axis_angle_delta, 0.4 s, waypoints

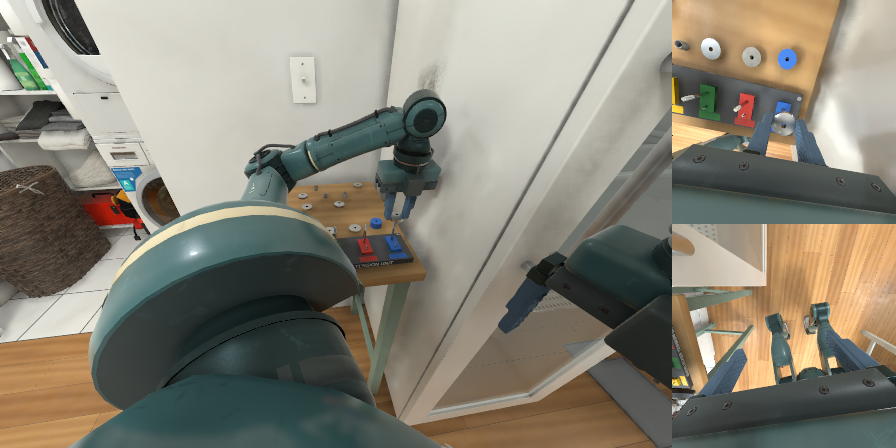R 283 56 167, 0 0 -100, 0 -100 0, 110. L 370 402 104, 4 11 -99, 96 -30 0, 31. Base. Head 65 36. Camera 67 79 380, 34 73 -59, 90 -43 0

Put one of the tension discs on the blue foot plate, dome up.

right position: 0.0 0.0 0.0
left position: 0.0 0.0 -0.6; rotation: -0.35 -0.37 -0.86 0.1; gripper: 2.4
base: 0.0 0.0 0.0
head: -0.1 0.0
